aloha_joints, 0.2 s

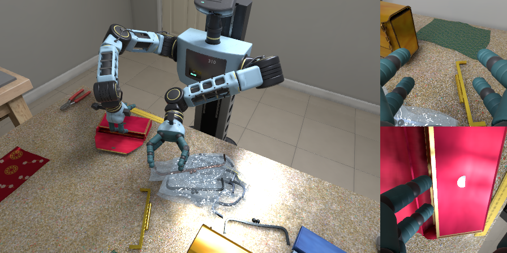R joints 116 21 -123 67 -53 96 20, 511 -168 52, -29 -9 -95, -91 -28 30, 95, tips 19 -20 131, 19 92 115, -19 92 115, -19 -20 131. L joints 124 17 -125 92 -132 75 18, 672 135 176, 89 35 -31, 36 -93 0, 70, tips 19 43 131, 19 -43 131, -19 -43 131, -19 43 131. Torso joints 476. Camera 1048 374 738, -67 -30 -68, -46 89 5
[2.164, 0.292, -2.181, 1.606, -2.312, 1.302, 0.307, 0.62, 0.019, 0.043, 0.131, 0.019, -0.043, 0.131, -0.019, -0.043, 0.131, -0.019, 0.043, 0.131, 2.016, 0.359, -2.147, 1.176, -0.920, 1.675, 0.344, 0.85, 0.019, -0.020, 0.131, 0.019, 0.092, 0.115, -0.019, 0.092, 0.115, -0.019, -0.020, 0.131, 0.476]

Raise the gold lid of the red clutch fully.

[2.164, 0.292, -2.180, 1.606, -2.311, 1.302, 0.307, 0.62, 0.019, 0.043, 0.131, 0.019, -0.043, 0.131, -0.019, -0.043, 0.131, -0.019, 0.043, 0.132, 1.999, 0.382, -2.157, 1.227, -0.939, 1.625, 0.362, 0.85, 0.019, -0.019, 0.132, 0.019, 0.092, 0.115, -0.019, 0.092, 0.115, -0.019, -0.020, 0.131, 0.476]
